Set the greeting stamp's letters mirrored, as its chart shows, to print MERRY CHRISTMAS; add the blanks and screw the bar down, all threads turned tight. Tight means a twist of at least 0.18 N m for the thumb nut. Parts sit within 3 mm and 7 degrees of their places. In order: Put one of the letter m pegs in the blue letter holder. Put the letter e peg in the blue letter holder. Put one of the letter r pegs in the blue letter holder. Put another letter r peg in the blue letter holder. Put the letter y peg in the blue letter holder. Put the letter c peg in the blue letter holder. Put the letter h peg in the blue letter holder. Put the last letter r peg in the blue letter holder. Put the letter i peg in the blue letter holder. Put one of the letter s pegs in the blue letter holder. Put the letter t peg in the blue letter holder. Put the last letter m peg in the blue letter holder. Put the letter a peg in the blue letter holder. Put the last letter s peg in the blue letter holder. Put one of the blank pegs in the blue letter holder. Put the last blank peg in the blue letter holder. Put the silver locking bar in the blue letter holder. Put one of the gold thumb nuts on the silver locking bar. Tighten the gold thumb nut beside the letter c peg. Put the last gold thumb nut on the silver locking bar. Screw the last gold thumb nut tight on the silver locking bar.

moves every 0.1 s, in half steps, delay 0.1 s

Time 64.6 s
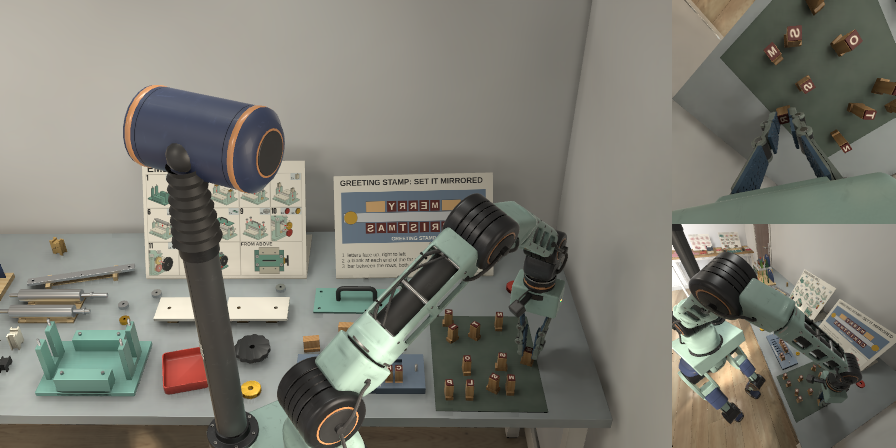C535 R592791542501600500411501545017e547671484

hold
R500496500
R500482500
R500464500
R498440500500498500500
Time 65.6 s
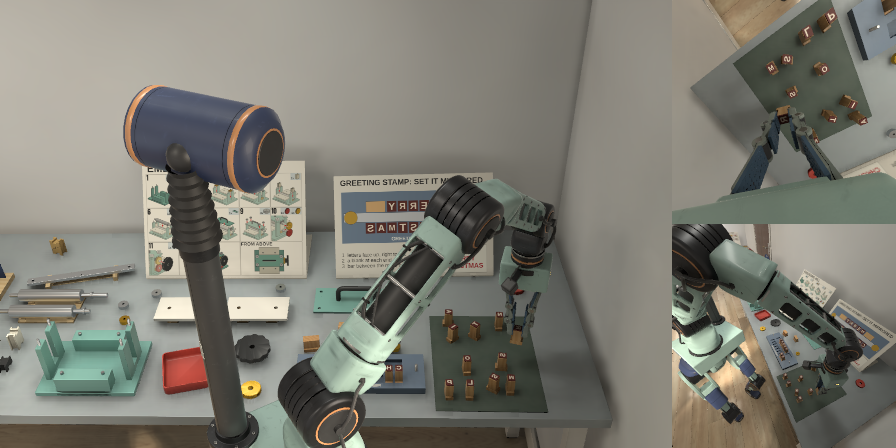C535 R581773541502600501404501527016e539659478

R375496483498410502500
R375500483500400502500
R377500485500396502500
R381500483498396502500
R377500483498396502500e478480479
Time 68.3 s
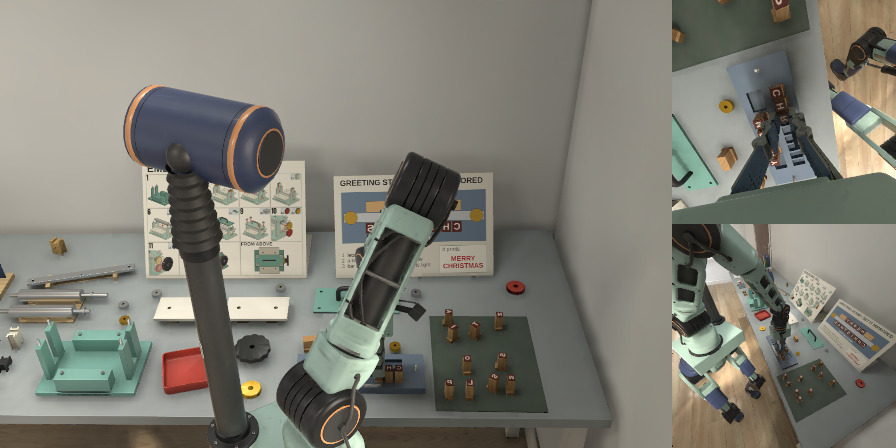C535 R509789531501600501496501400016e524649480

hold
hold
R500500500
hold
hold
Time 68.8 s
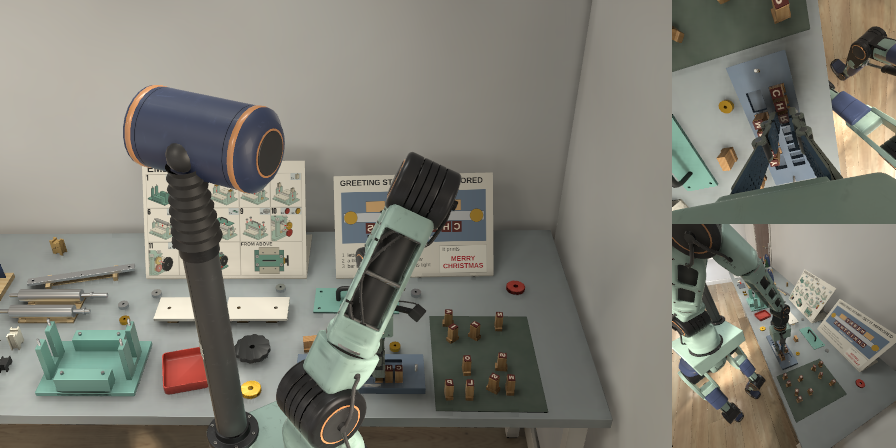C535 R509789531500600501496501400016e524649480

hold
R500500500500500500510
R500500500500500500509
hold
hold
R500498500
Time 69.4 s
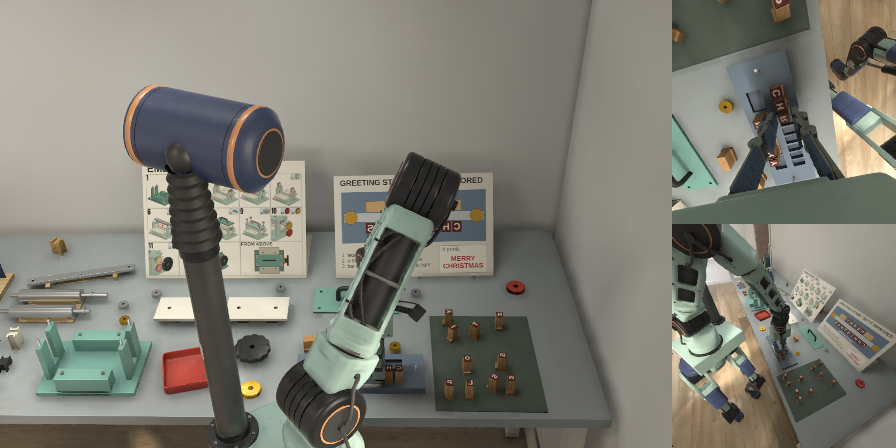C535 R509789531500600501496501400026e524649480

R500486500
R500470502
R511458507500506500500
R528454520500514500500
R557464543500528500500
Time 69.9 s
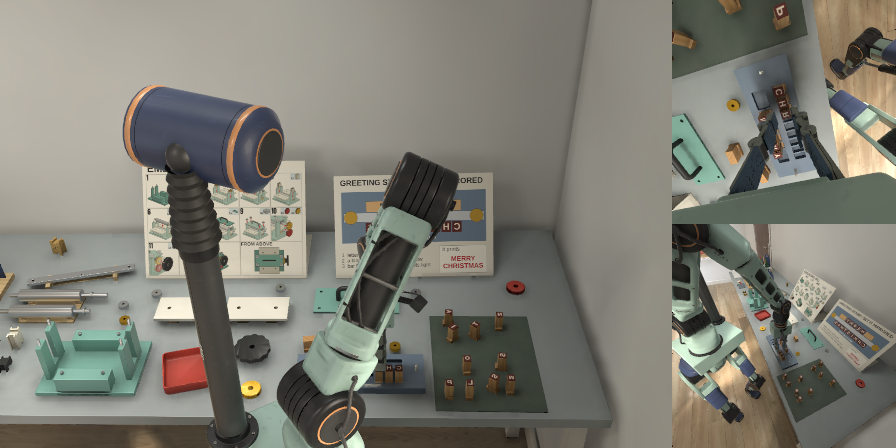C535 R511782532501600501493501400026e523646476

R583480561500544500500
R600492573500560502500
R604498573500568500500
R604502573500568498500
R596506568500562498500
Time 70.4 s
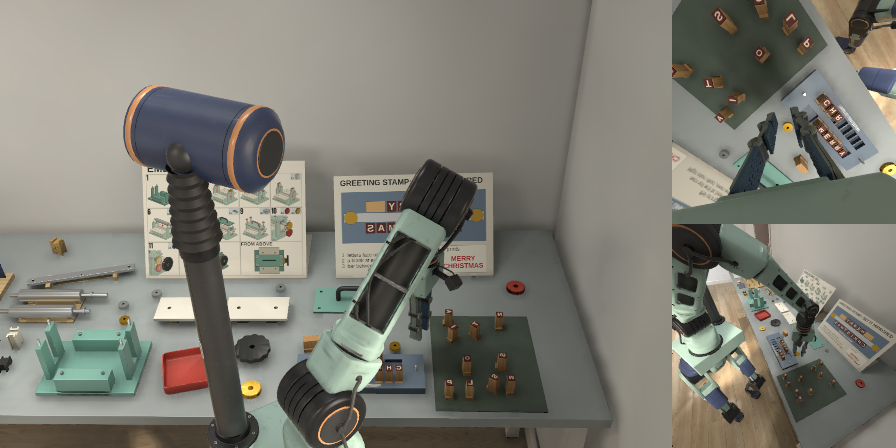C535 R535778549500600500446500416026e530652479

R583512559502548498500
R567518548502534498500
R541520529502518498500
R520520517502508498500
R507512505
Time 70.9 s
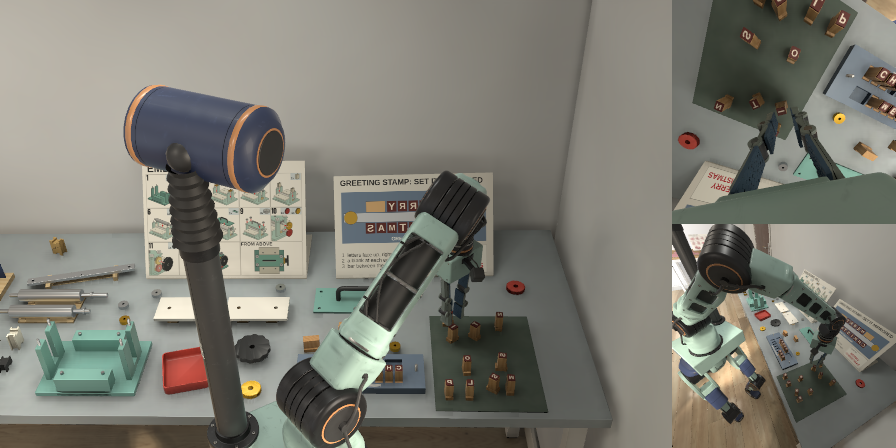C535 R552782561500600500421500439026e536663489

R500506500500500498500
hold
R500500500
hold
R500508500
R498518500
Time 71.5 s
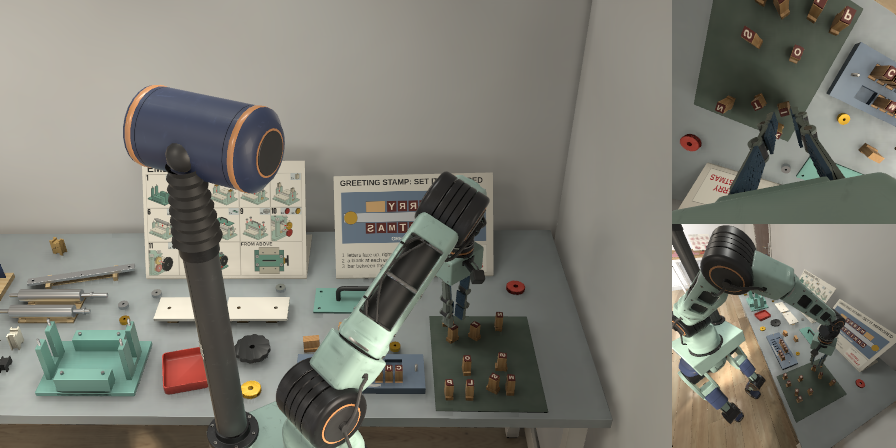C535 R553783562501600501421501439026e537664490

R498530500
R500534500
R500526500
R500518500
hold
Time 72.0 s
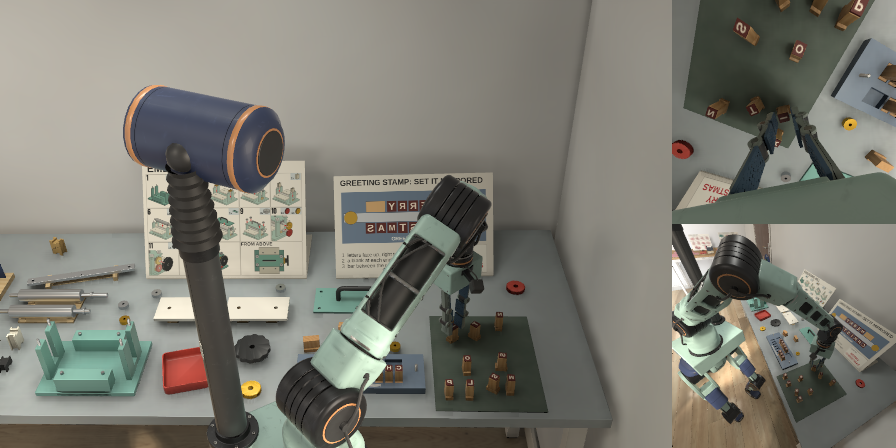C535 R553790562501600500421501439026e538667492

hold
hold
R500500500500500500483
hold
hold
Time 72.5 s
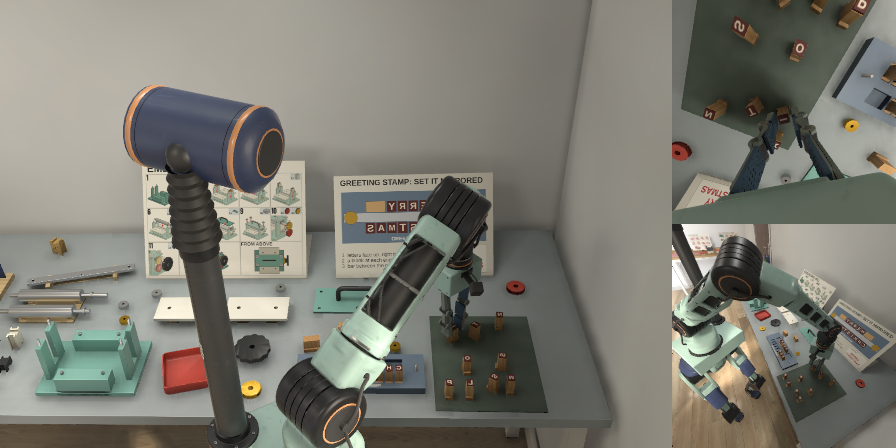C535 R553791562501600501421501439025e538668493

hold
hold
hold
R500498500
R500482500
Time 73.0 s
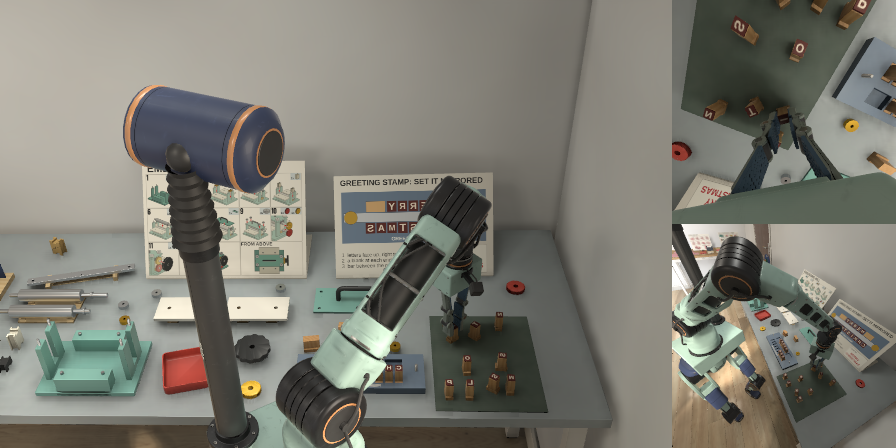C535 R553791562501600501421501439016e538668493

R500462500
R498440500
R493428495500496500500
R470434480500486500500
R444452463500476500500
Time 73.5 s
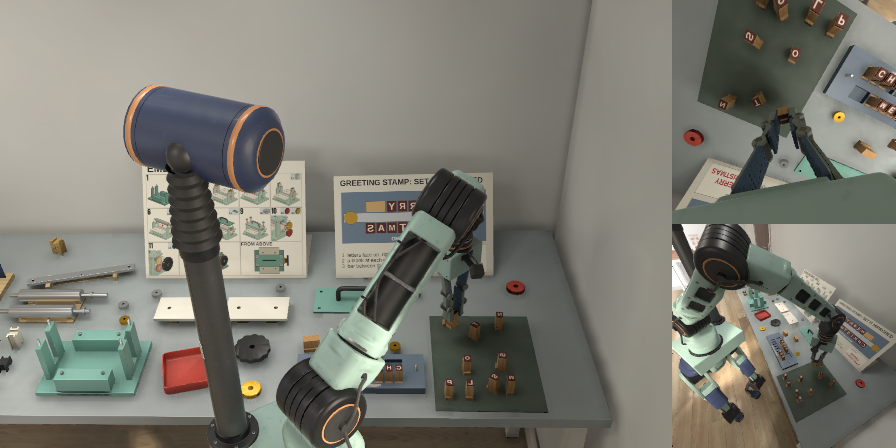C535 R551777561501600501422502437016e535662488

R416474447498460500500e473454456
R399488437498446502500e471456454
R392496430498436502500
R390498430498434502500
R395502435498440502500
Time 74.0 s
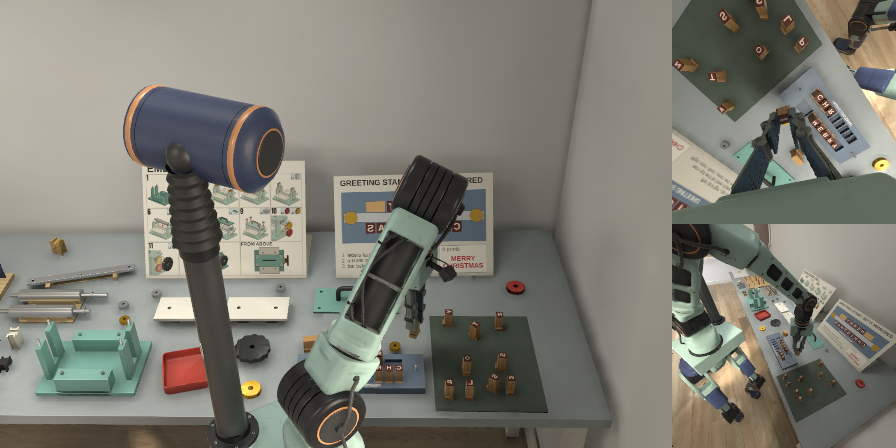C535 R527772545502600501458502409016e526648476

R401506437500446502500
R418514448500460502500
R438524460498476502500
R464544479498488502500
R485560492500494502500
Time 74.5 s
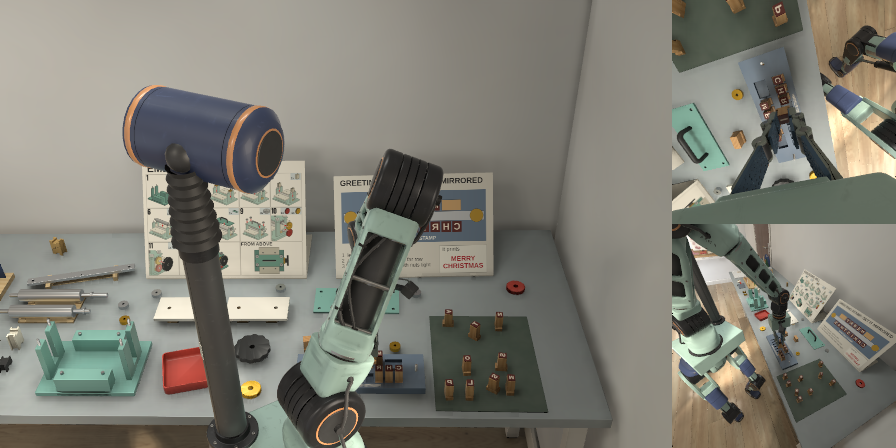C535 R505776531501600501495501400016e517642471

R496554498500498502500
R500534500
R500514500
R500504500
hold
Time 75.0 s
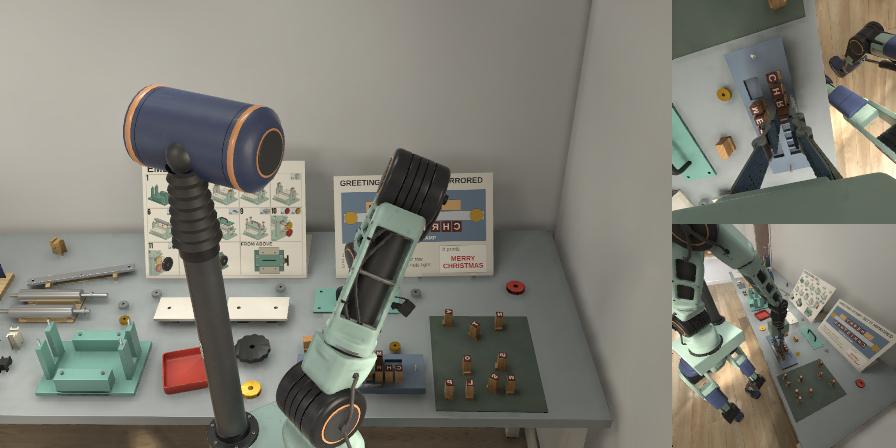C535 R504786531500600501496501400016e520646479

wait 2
R500504500
R500508500
R500510500
R500510500
R500510500
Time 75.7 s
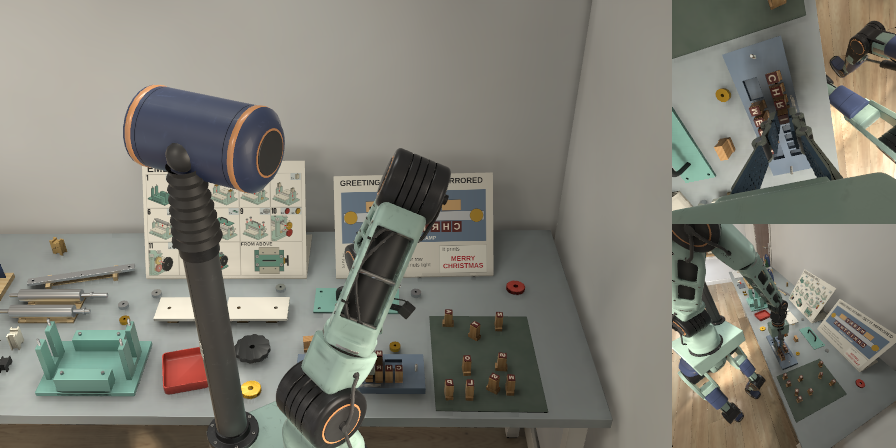C535 R504787531500600501496501400016e520647480

R500512500
R500510498
R500506498
hold
hold
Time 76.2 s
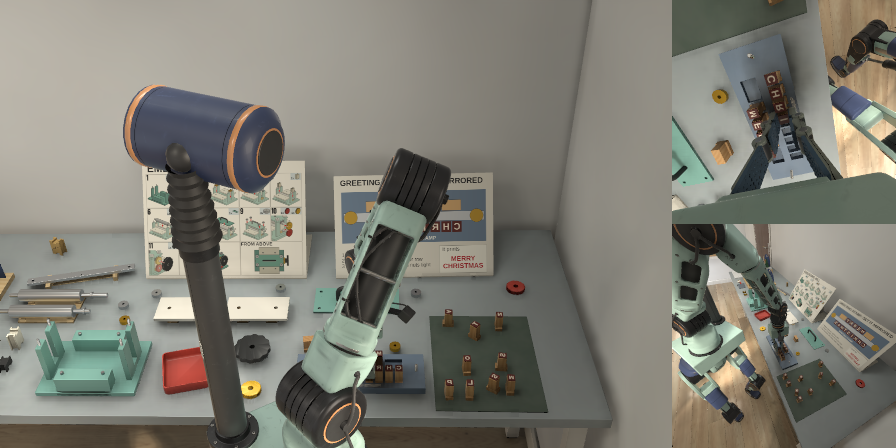C535 R504790531500600501496501400016e521648482

R500502498500500500510
R500502498500500500509
hold
R500500502
R500496502
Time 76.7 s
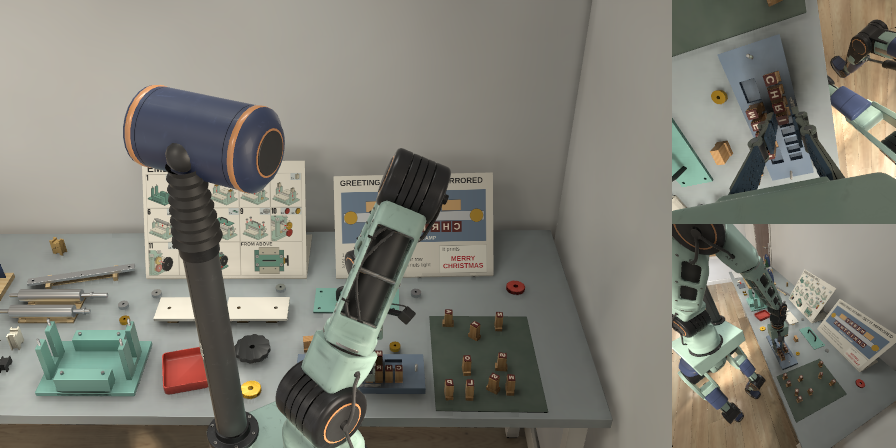C535 R504790530500600501496501400026e521648482

R500482500
R504466500500502500500
R514456502500506500500
R530452504500514500500
R562464508500532500500
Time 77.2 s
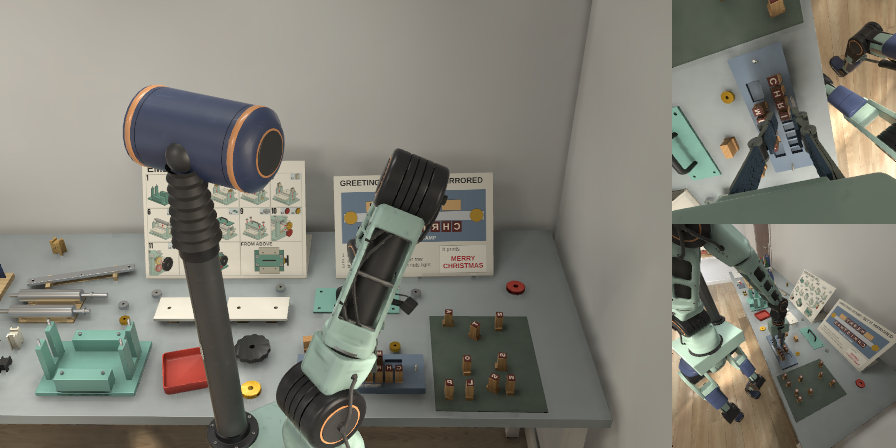C535 R506782531501600501493501400026e520645477

R591478511500550500500
R613490514500570502500
R619498513500584502500
R622500511498594500500
R619500513498596498500
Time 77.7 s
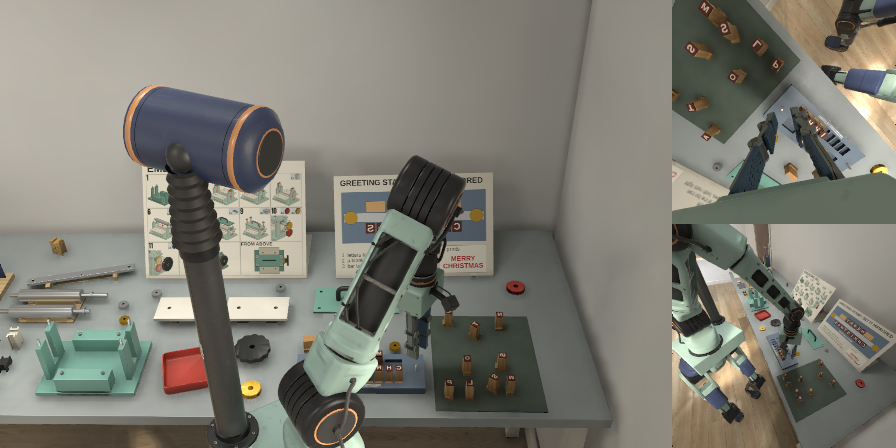C535 R533778534500600501438501422026e524645471

R621500515500598498500
R617502512500590498500
R611504512500576498500
R601506510500564498500
R584512508500546498500
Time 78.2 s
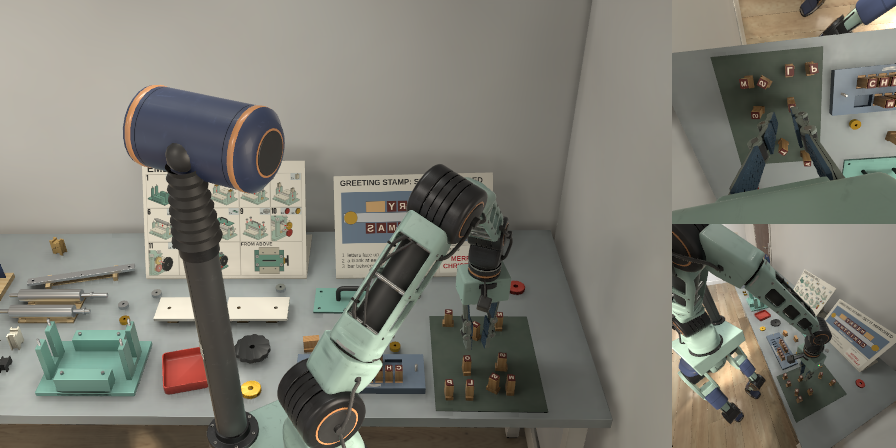C535 R562778537500600500401500486026e532652476

R564518508500530498500e531530512
R538520505500516498500
R518518502500508498500
R506510503
hold
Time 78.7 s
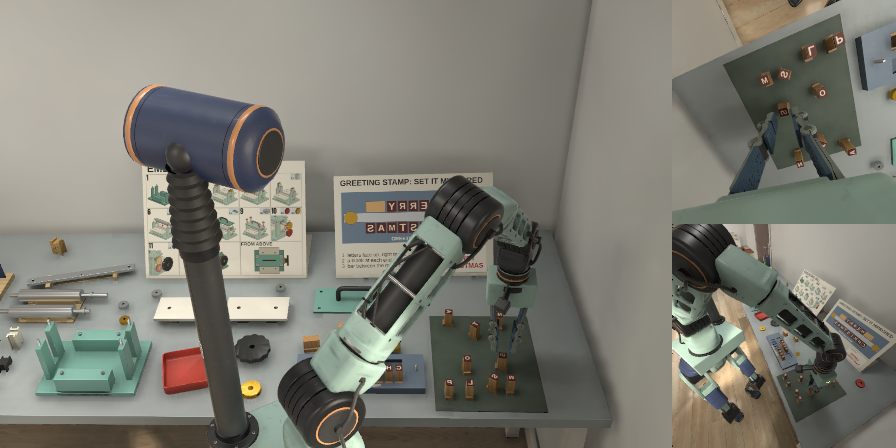C535 R577783538500600500401500514026e540659479

hold
R498502498
R500510500
R500518500
R500528500
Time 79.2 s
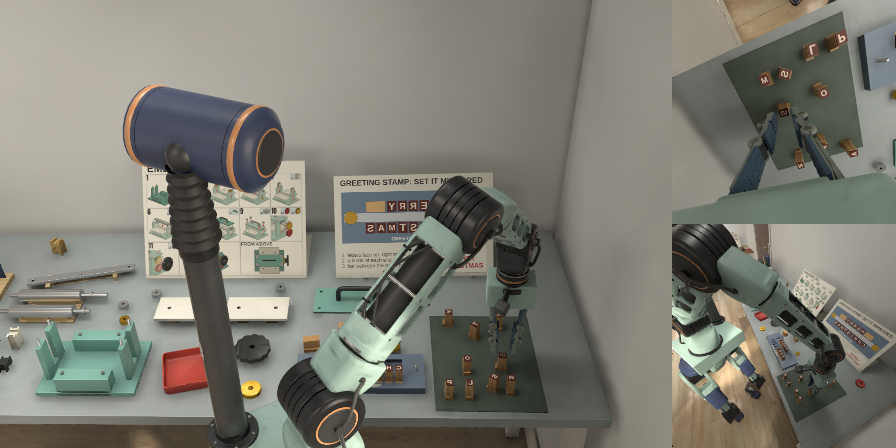C535 R577784538501600500401501514026e540660479

R500534500
R500528500
R500518500
hold
hold
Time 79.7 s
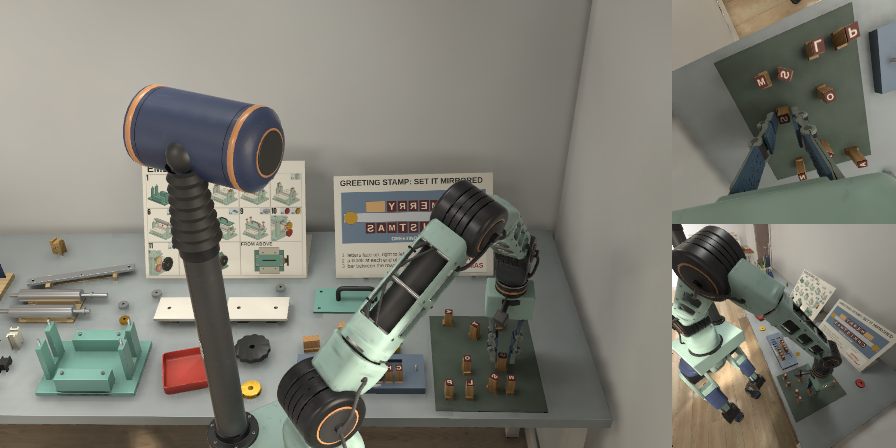C535 R577791538501600500401501514026e542663482

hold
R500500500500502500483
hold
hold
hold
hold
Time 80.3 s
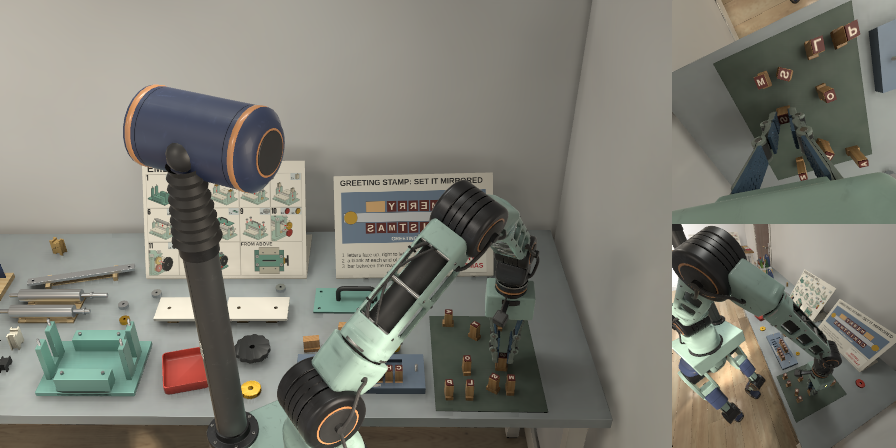C535 R577791538501600500401501515017e542663482

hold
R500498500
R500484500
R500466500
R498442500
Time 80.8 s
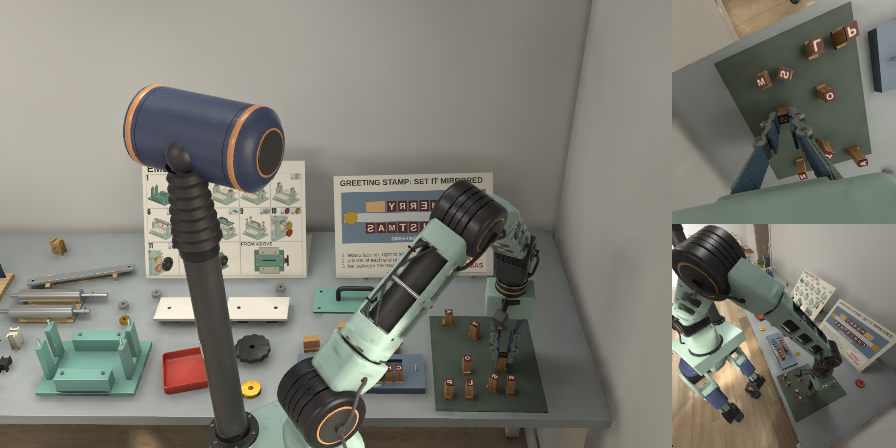C535 R577790538501600500401501514017e541662481

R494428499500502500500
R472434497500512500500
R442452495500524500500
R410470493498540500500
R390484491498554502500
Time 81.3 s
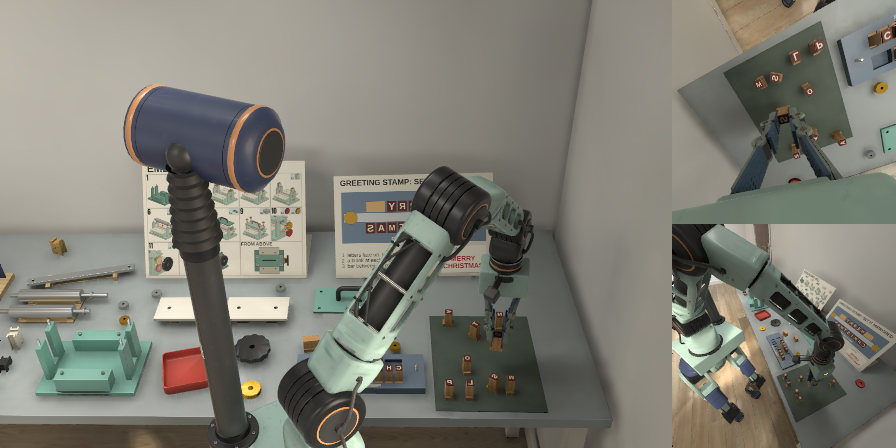C535 R571774538501600501403501523017e532652477

R382494490500566502500
R379498487500574502500
R377500487500580502500
R378500489500580502500
R378500489500580502500
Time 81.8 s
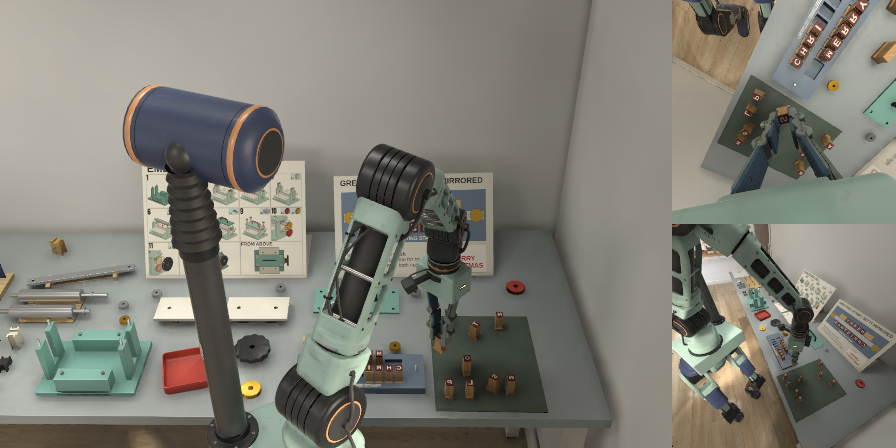C535 R539772535501600501435500576016e512642476

R378500489500576502500
R386502490500564502500
R398506492500550502500
R416516492500536502500
R436528494500524502500
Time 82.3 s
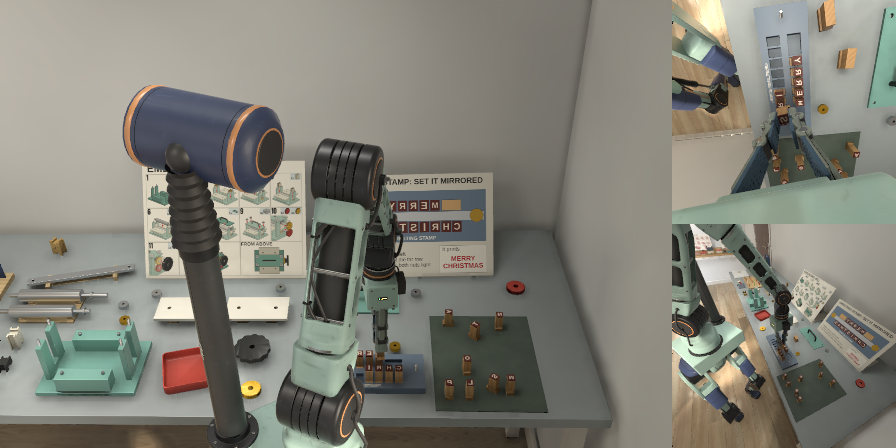C535 R510772532501600501488499599016e496637474

R466546498500512502500
R490556499
R498548500
R500532500
R500514500
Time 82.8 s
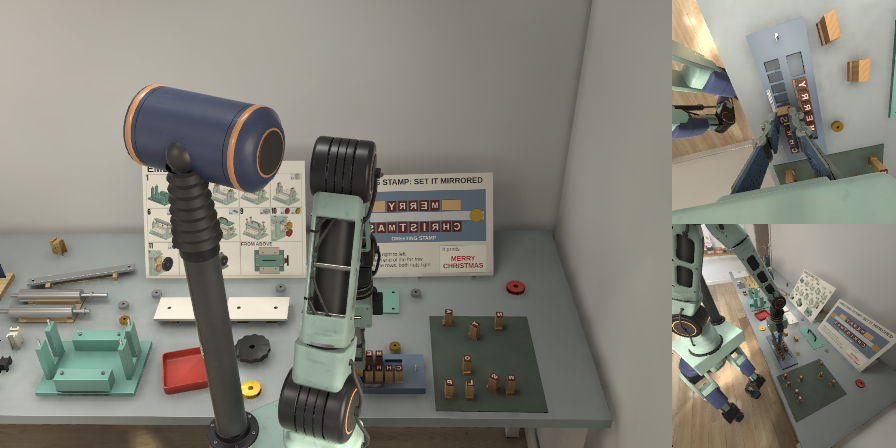C535 R499784531500600500503500600016e495640483

hold
hold
R500500500
hold
R500502500500502498500
R502506500
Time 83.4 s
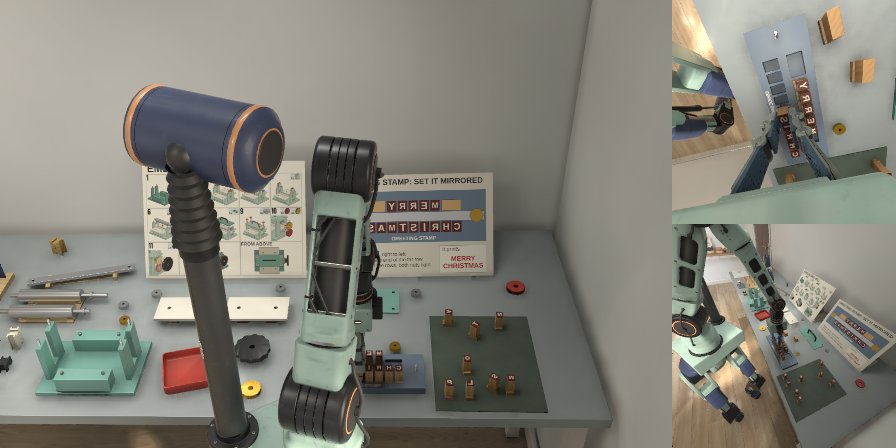C535 R499786531500600501503499600016e496641484

R500508500
R500510500
R500512498
R500512498
R500510498
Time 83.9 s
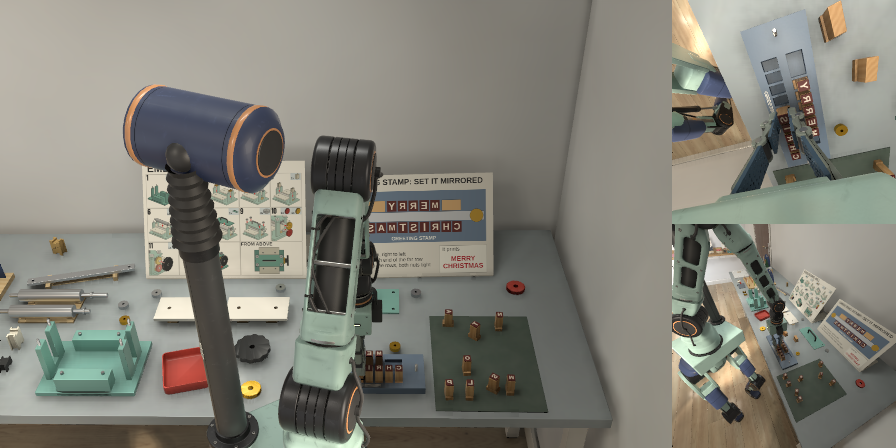C535 R499788531501600501504499600016e496642487

R500508498
hold
hold
R500500500498500500510
R500500500498500500509
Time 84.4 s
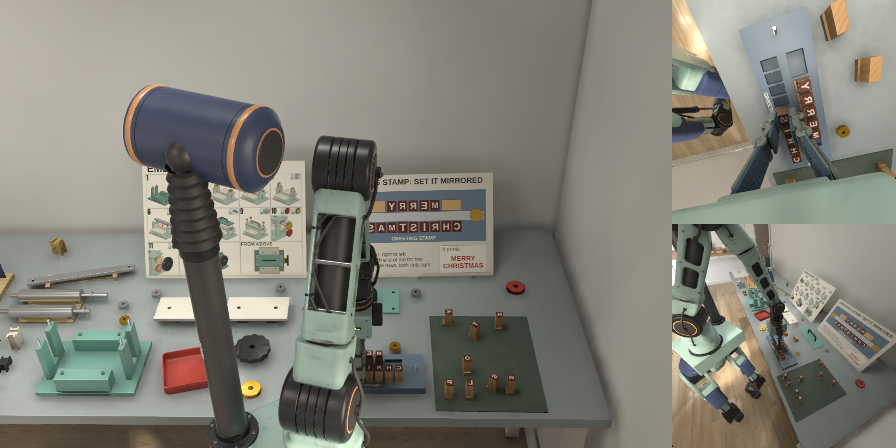C535 R499790531501600501504499600016e496643488

hold
hold
hold
R500488500
R500474500
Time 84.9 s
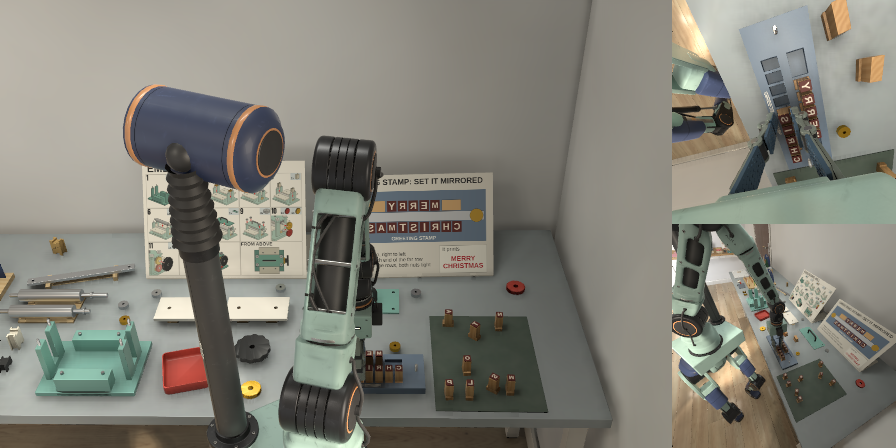C535 R499790531501600500504500600026e496643488

R508460503500498500500
R519452508500494500500
R543458523500488500500
R574472537500480500500e541506497
R597488546500470502500
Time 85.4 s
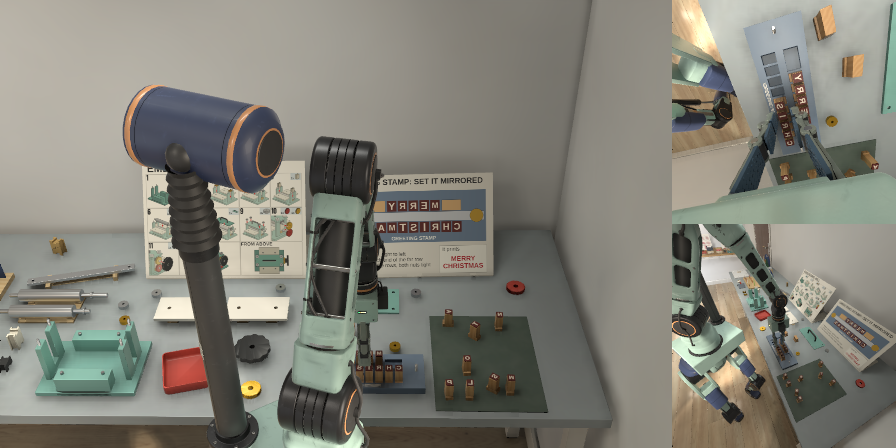C535 R504780533501600501499499600026e496639481

R605496549500462502500
R608500554500456500500
R608500554500452498500
R607500551500452498500
R609500552500454498500
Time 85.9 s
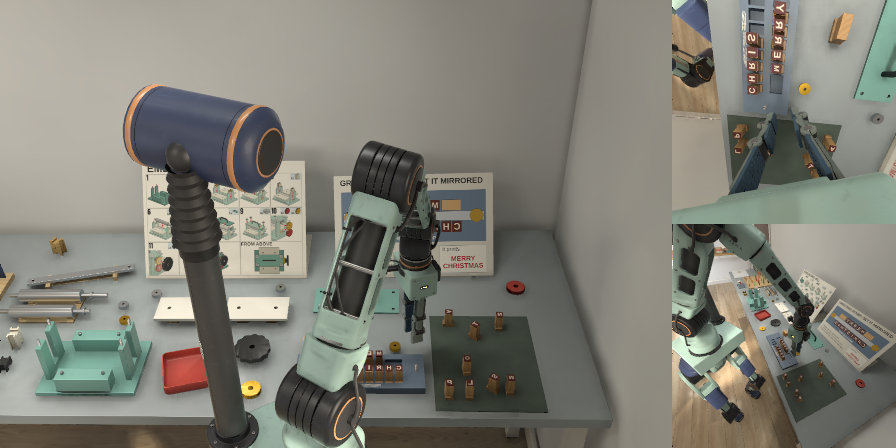C535 R531778547500600500464500593026e513647486

R606504553502458500500
R603506551502462500500
R588510541502472498500
R572516535502480498500
R547520524502488498500
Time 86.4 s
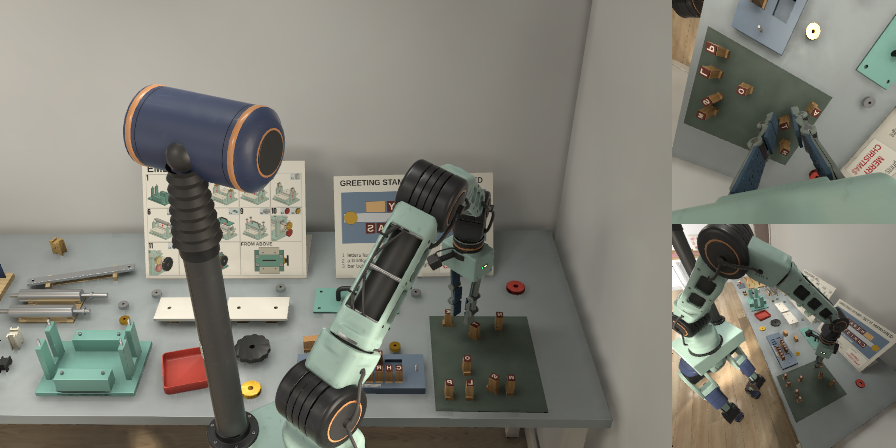C535 R559779560500600500433500574026e530660493

R525520513500494498500
R507514505
hold
hold
hold
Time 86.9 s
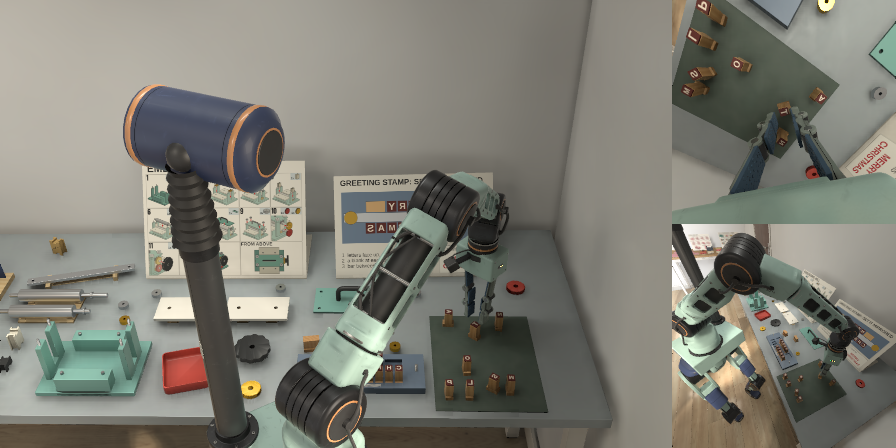C535 R566783563501600500429500570026e534666496

R500510500
R500520500
R500530500
R500532500
R500526500
